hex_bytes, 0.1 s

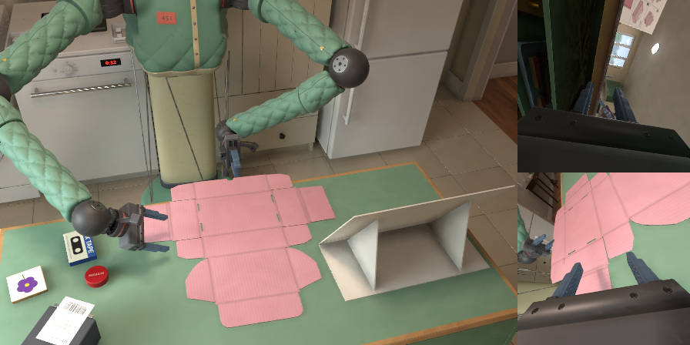R -228 1039 941, 74 59 33, 14 35 -93, 80. L -39 1089 1263, 19 0 -98, 0 -100 0, 36. Base. Camera 1092, 2 66 75, 100 -3 0

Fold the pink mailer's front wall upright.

8028078098008008004688077FD806800800800AC3800800800
